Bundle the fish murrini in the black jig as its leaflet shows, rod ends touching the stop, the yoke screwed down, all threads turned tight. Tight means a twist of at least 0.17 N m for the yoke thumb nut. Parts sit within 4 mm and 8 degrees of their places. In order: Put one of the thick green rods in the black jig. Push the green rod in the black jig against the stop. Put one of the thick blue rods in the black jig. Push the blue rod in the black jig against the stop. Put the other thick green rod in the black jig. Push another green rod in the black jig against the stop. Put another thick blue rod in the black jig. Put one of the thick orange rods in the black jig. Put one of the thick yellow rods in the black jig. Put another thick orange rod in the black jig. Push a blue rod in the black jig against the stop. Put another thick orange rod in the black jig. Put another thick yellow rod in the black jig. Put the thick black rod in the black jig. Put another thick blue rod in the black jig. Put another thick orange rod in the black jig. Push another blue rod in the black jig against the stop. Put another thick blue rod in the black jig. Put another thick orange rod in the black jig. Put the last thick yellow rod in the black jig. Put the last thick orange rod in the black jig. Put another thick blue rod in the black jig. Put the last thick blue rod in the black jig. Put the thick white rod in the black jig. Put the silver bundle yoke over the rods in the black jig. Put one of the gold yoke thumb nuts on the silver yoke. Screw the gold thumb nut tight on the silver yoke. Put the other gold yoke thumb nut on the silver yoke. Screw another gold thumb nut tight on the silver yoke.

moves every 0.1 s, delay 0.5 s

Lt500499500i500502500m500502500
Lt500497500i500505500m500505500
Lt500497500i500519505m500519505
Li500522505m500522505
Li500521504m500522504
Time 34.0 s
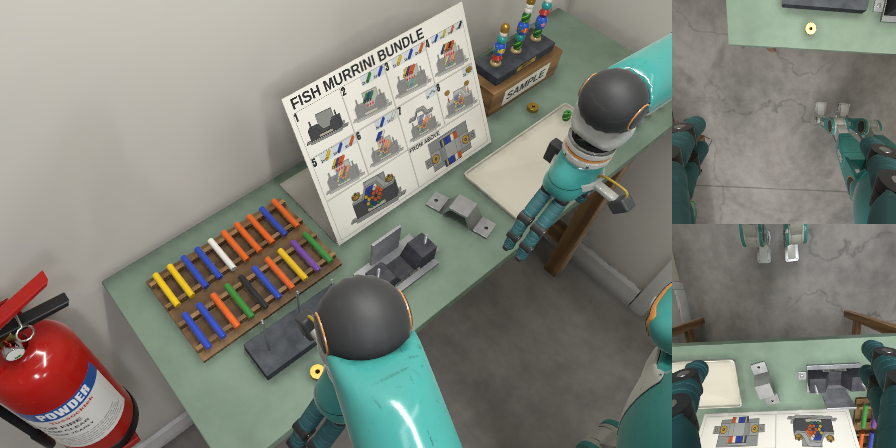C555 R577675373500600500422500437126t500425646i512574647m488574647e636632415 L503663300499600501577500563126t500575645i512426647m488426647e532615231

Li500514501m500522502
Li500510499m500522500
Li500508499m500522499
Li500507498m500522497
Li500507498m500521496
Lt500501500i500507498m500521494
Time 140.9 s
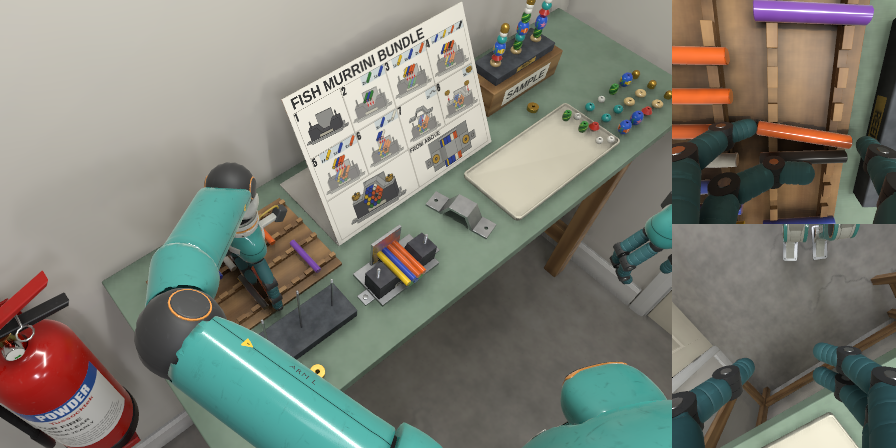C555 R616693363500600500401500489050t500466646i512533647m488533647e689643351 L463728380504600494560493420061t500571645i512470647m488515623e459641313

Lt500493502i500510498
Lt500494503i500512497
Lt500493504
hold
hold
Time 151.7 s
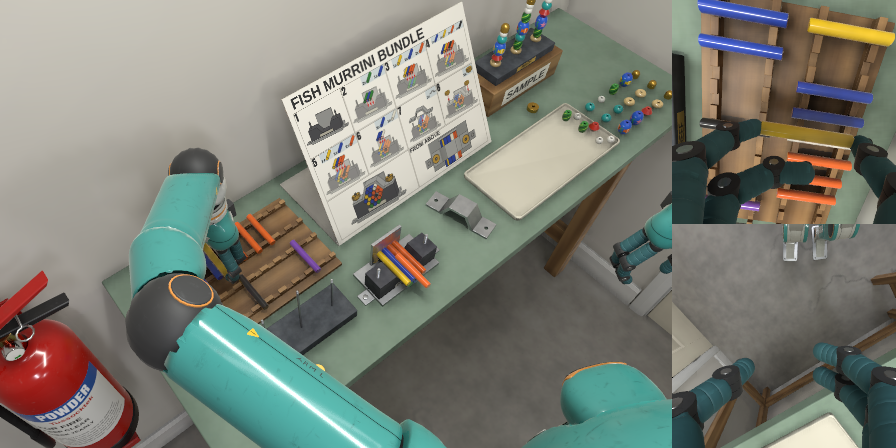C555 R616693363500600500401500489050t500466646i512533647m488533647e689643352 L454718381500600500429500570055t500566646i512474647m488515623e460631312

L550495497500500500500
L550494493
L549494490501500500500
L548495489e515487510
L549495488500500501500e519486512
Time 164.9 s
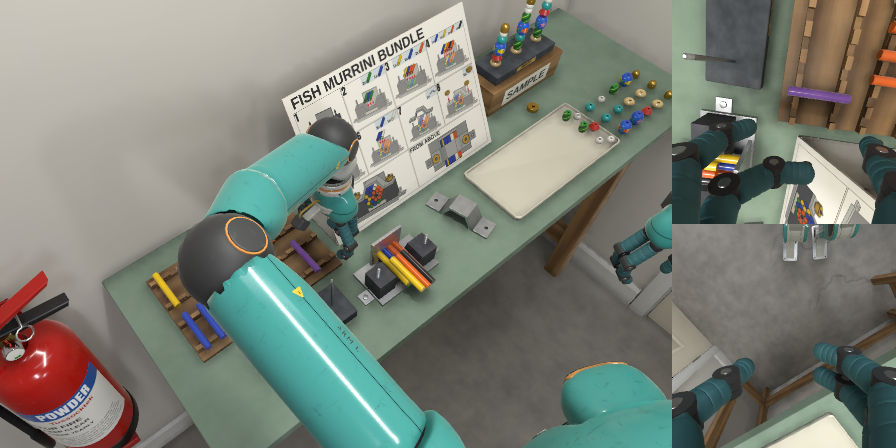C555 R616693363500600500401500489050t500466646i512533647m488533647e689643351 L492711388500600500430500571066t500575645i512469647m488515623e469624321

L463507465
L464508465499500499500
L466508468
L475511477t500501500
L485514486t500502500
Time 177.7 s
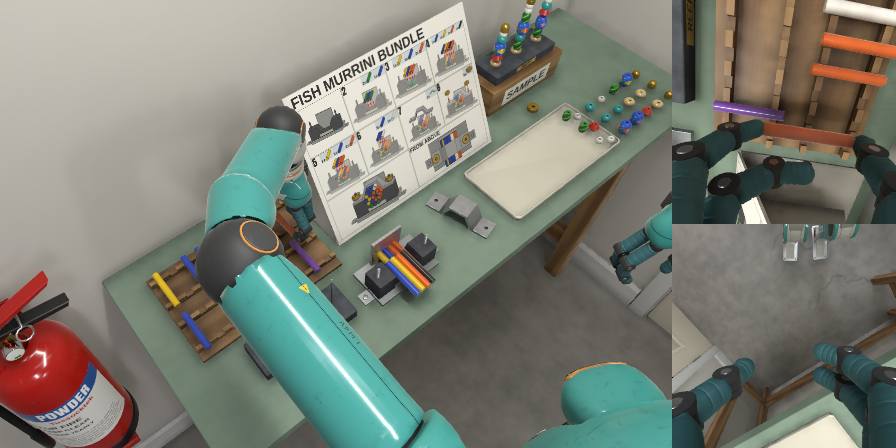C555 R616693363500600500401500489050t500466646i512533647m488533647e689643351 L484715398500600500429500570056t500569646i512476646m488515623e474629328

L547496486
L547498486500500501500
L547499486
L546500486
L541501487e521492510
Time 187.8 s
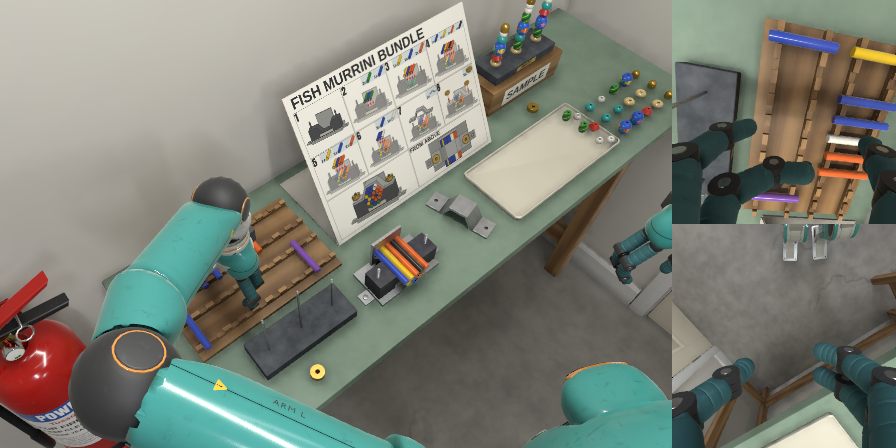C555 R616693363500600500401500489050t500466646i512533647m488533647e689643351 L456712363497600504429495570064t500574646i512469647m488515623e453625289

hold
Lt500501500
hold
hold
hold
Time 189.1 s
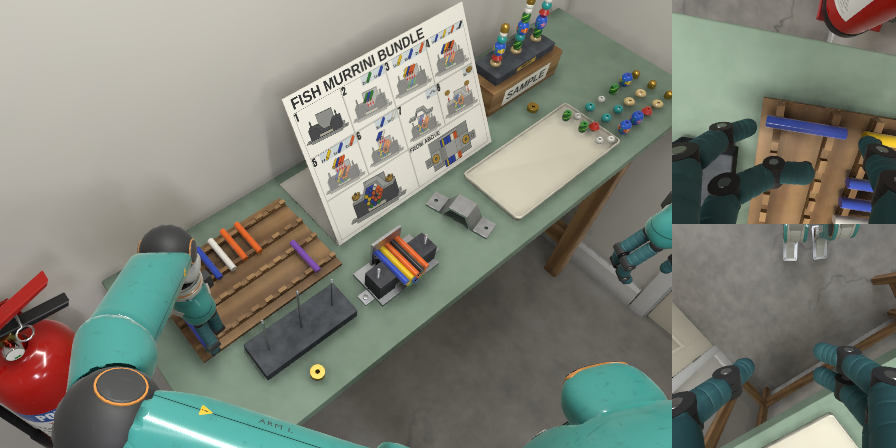C555 R616693363500600500401500489050t500466646i512533647m488533647e689643351 L444723352500600499429501570064t500573646i512469647m488515623e451628286

L502512497
L501511499t500501500
L500507500t500501499
hold
Lt500499500
hold
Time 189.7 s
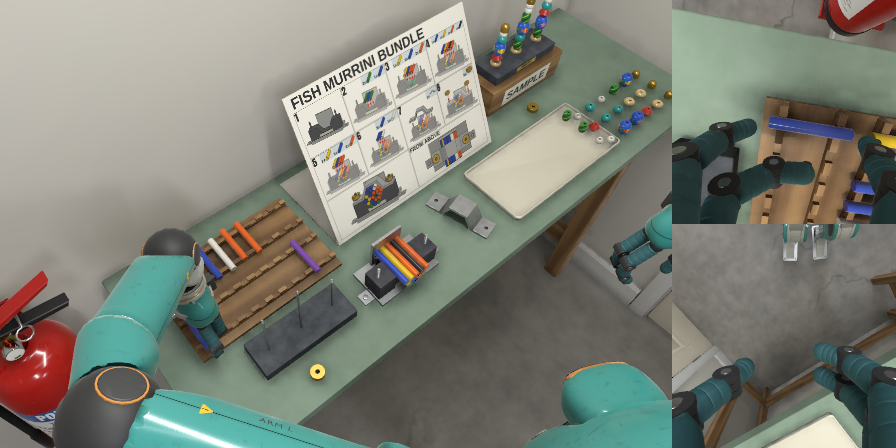C555 R616693363500600500401500489050t500466646i512533647m488533647e689643351 L446726351500600499429501570065t500574646i512469647m488515623e451629287

Lt500496500i500507500
Lt500497500
Lt500498499
Lt500497500
Lt500495500
Lt500491501
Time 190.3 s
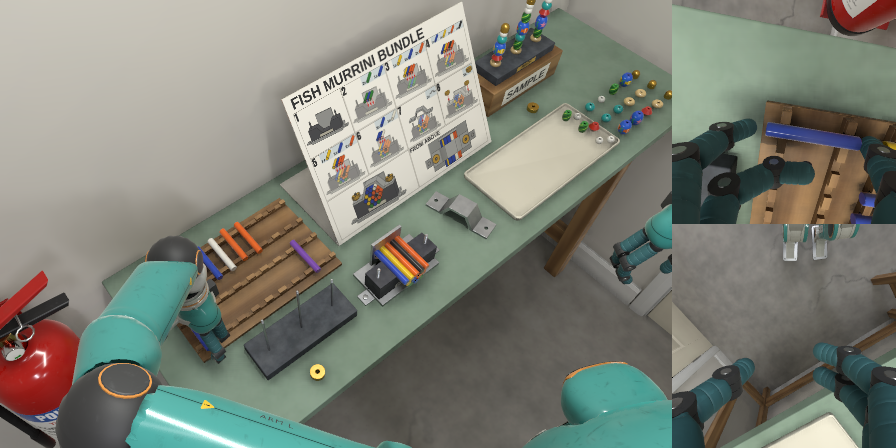C555 R616693363500600500401500489050t500466646i512533647m488533647e689643351 L446728351501600499429501570065t500574645i512469647m488515623e451629288

Lt500491501i500501499
Lt500491501i500503498
Lt500494501
Lt500498502i500508498
Li500511498
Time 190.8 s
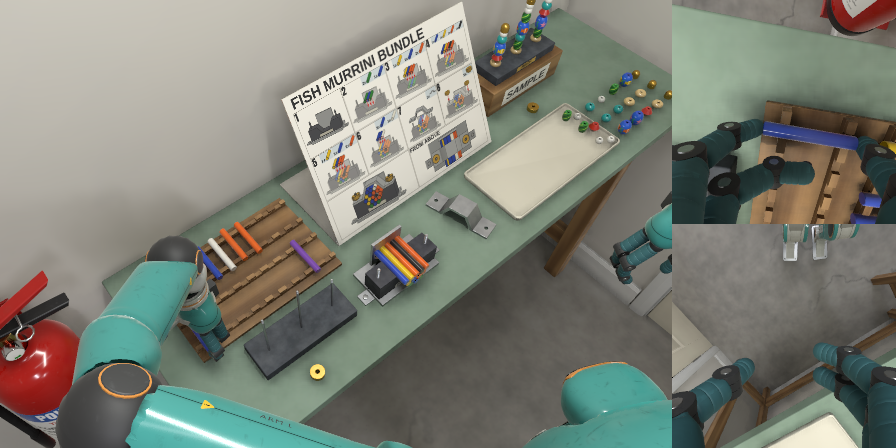C555 R616693363500600500401500489050t500466646i512533647m488533647e689643351 L446728351501600499429501570057t500569645i512475647m488515623e451629288

hold
hold
L500489500
L501477501
L506473505
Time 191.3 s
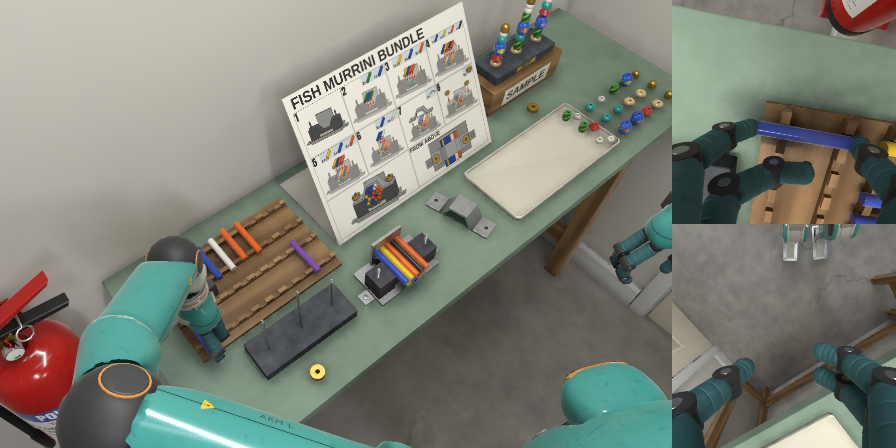C555 R616693363500600500401500489050t500466646i512533647m488533647e689643351 L446728351501600499429501570055t500565646i512472647m488515623e451629288

L512477510
L522484521
L531491530
L535494535e511495534
L536495535501500500500e514494536
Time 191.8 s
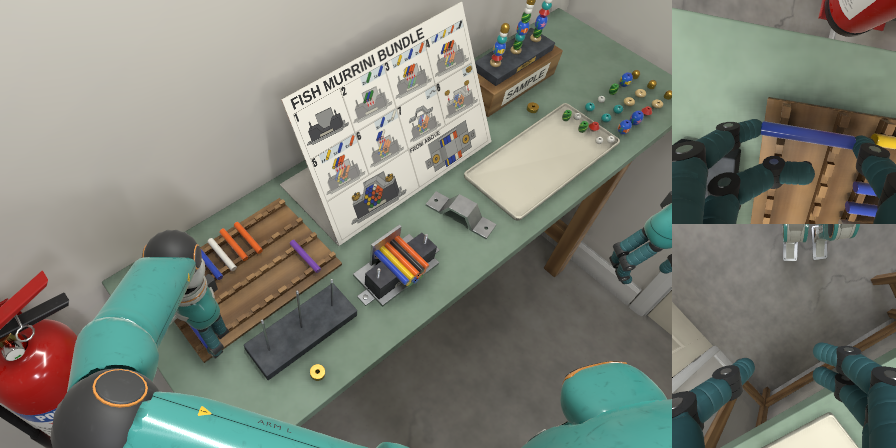C555 R616693363500600500401500489050t500466646i512533647m488533647e689643351 L446721351500600499429501570056t500568646i512475647m488515623e451628285

L537494535
L538492536
L539496532500501501500
L542495528
L546493520
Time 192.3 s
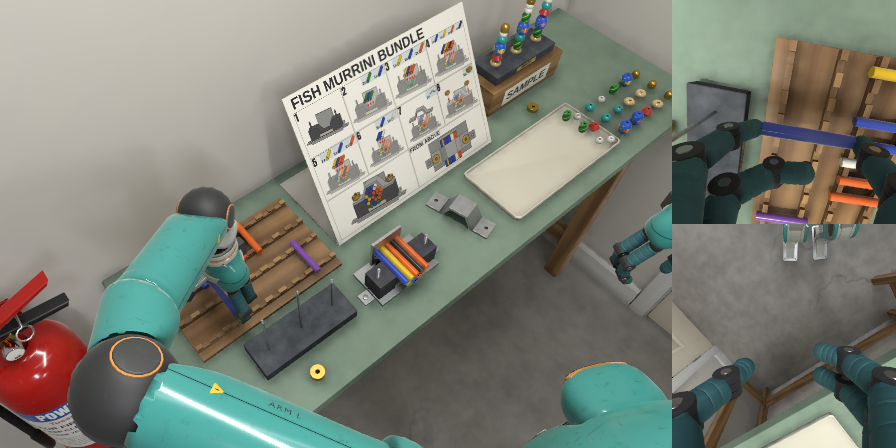C555 R616693363500600500401500489050t500466646i512533647m488533647e689644352 L461715365500600499429501570056t500568646i512475647m488515623e456625299

L548494511e518492520
L550494503501500500500e517489516
L551494496
L550494492
L549495490500500500500
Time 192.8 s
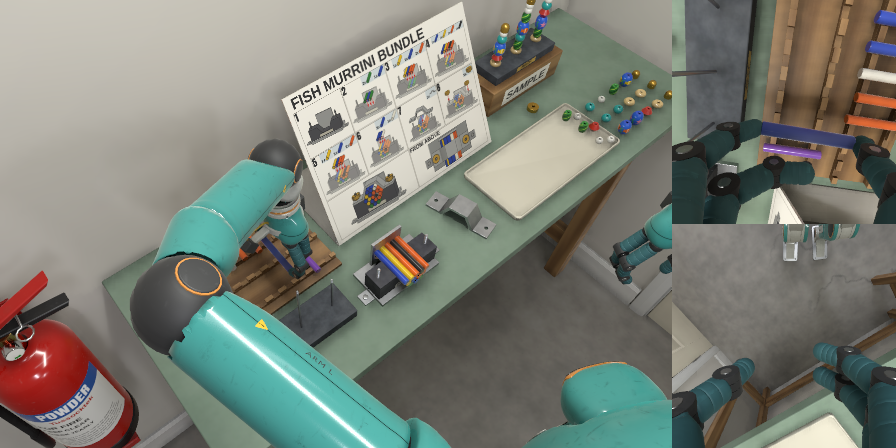C555 R616693364500600500401500489050t500466646i512533647m488533647e689643351 L484712382500600500429500571056t500568646i512475647m488515623e466624316

L550495489500500500500
L549495490
L544497491500500500500
L538500492e523492513
L523512496500500500500e517500512
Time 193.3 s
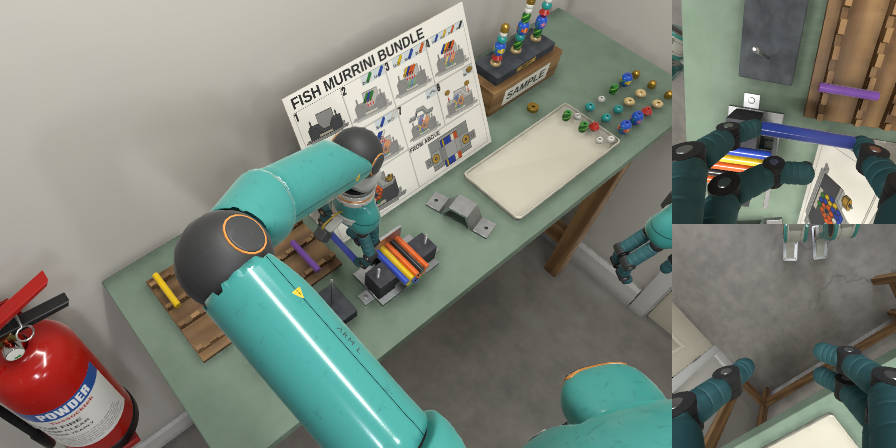C555 R616693363500600500401500489050t500466646i512533647m488533647e689643352 L509709382499600501429499571056t500568646i512475647m488515623e473619323

L509524501
L500529502500500500500
L498522503
L499512502
L500504500
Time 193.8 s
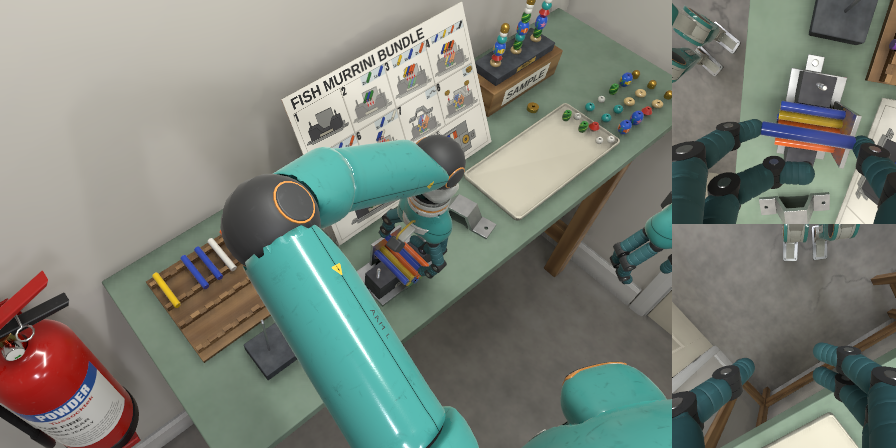C555 R616693363500600500401500489050t500466646i512533647m488533647e689643351 L535707376499600501429498571056t500568646i512475647m488515623e486615331

hold
hold
hold
hold
Lt500496503i500492500
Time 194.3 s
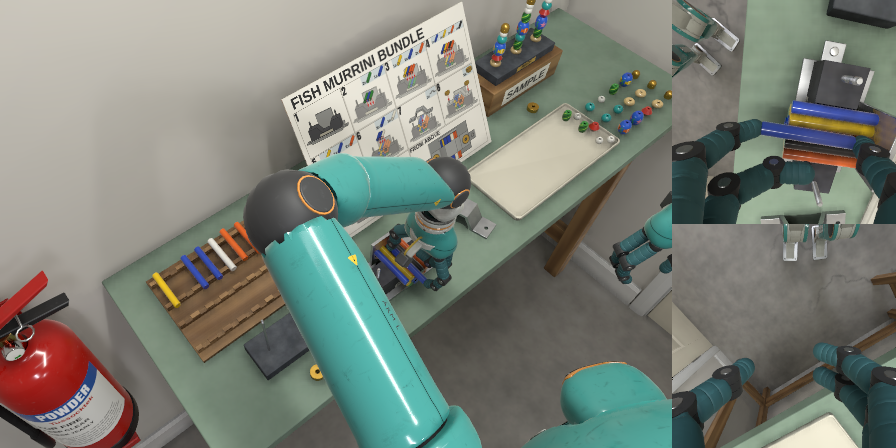C555 R616693363500600500401500489050t500466646i512533647m488533647e689643351 L536718377499600501429498571056t500568646i512475647m488515623e487620335

Lt500493504
Li500492500
Lt500496502i500494499
Lt500503500i500500499
Lt500510497i500503500
Lt500515495i500504501
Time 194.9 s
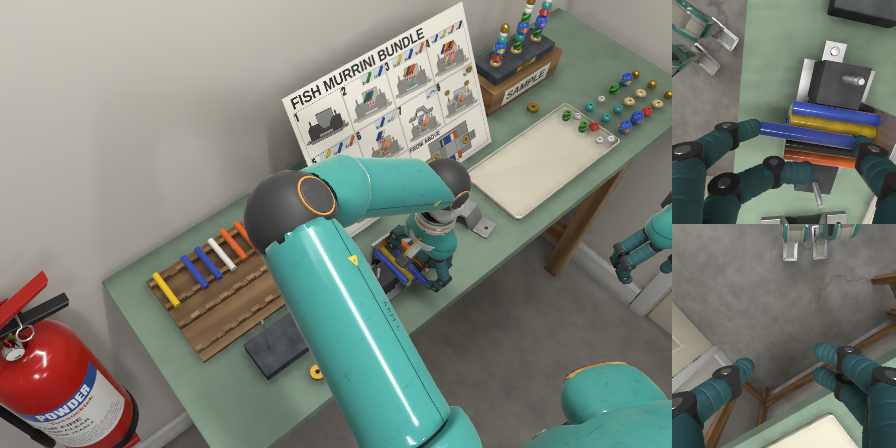C555 R616693363500600500401500489050t500466646i512533647m488533647e689643351 L536718377499600501429498571056t500565648i512469647m488515623e487620335

Lt500515494
Lt500511495i500502500
hold
Lt500510495
Lt500509495
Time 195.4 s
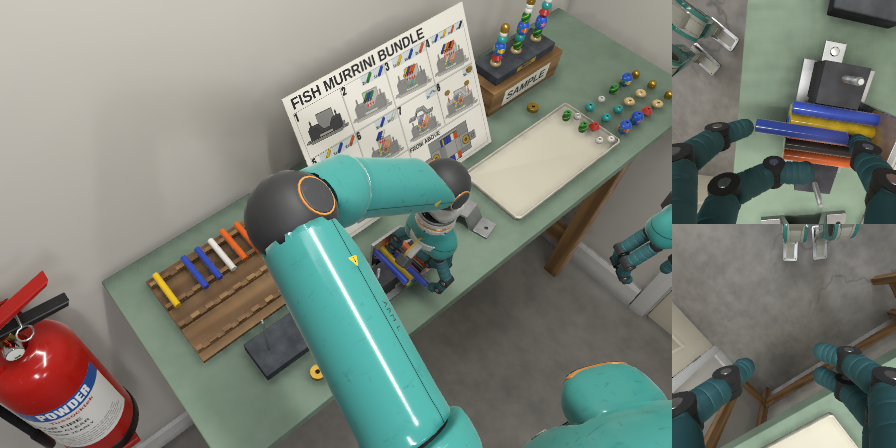C555 R616693363500600500401500489050t500466646i512533647m488533647e689643351 L536718377499600502429498571063t500572647i512468646m488515623e487620335

L498498502t500506496
L499487501t500503497
L498475501
L490470503t500499500
L479472506t500494503
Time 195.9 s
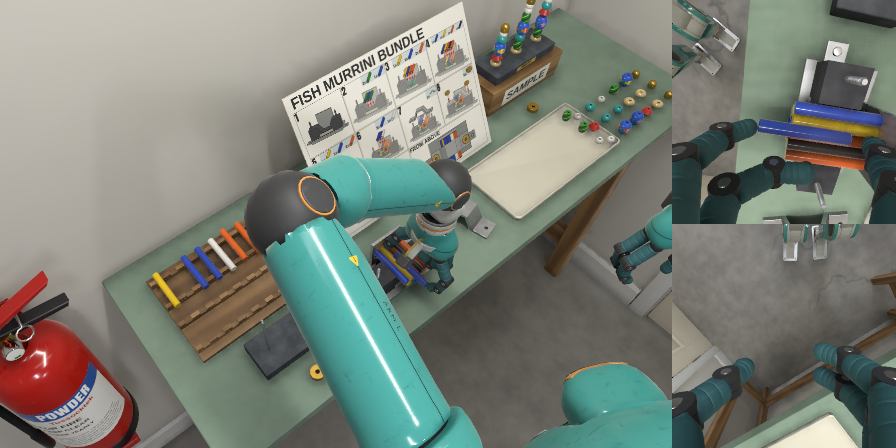C555 R616693363500600500401500489050t500466646i512533647m488533647e689643351 L536718376499600501429499571068t500577645i512470647m488515623e487620335

L465485510t500494503
L454498513499500499500i500499500
L449505515
L449506515e485509491
L450506515500500500500t500499500e488508493
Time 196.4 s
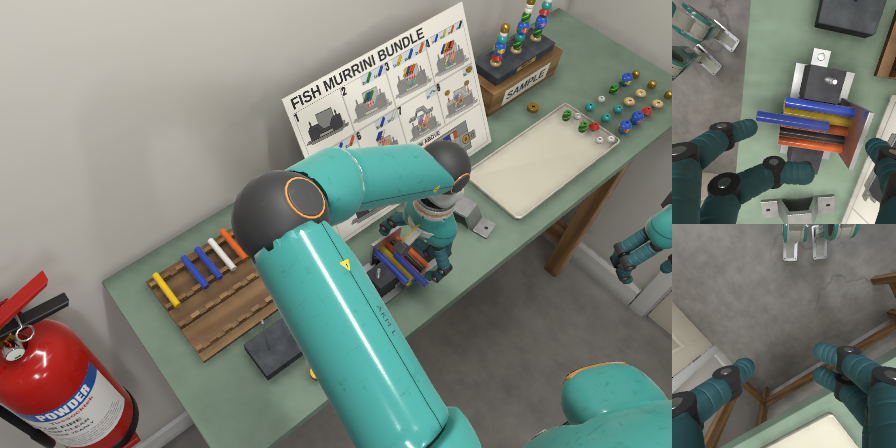C555 R616693363500600500401500489050t500466646i512533647m488533647e689643351 L531707378499600502429498571067t500576644i512470647m488515623e483615330

L450506515
L449506515
L449505516500500500500
L449506515
L451507515500500500500t500501500
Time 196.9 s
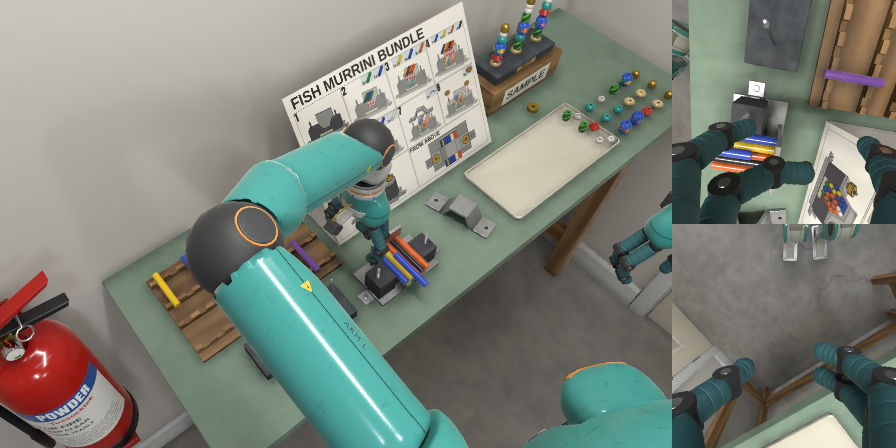C555 R616693363500600500401500489050t500466646i512533647m488533647e689643351 L504708387500600500429500571063t500572646i512469647m488515623e473620324

L453510514
L457515513
L471521510
L486524505
L496515502
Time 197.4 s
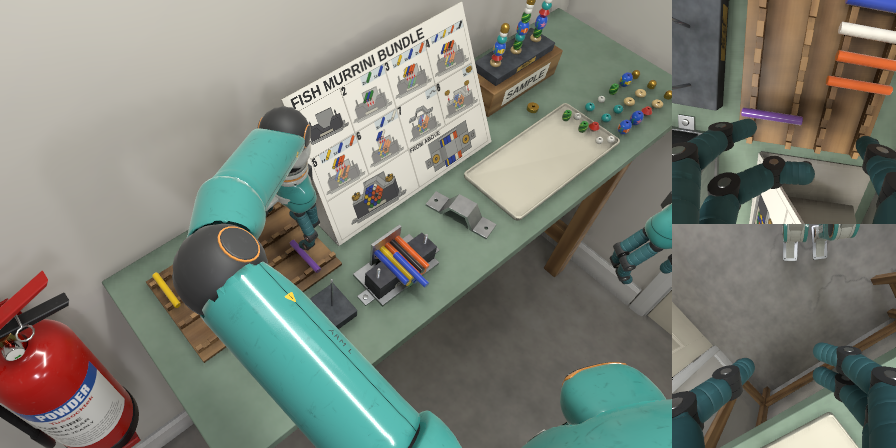C555 R616693363500600500401500489050t500466646i512533647m488533647e689643352 L476712395501600499429501571063t500572645i512469647m488515623e470629324

Lt500499500
hold
hold
L499507499
L498513498500499499500
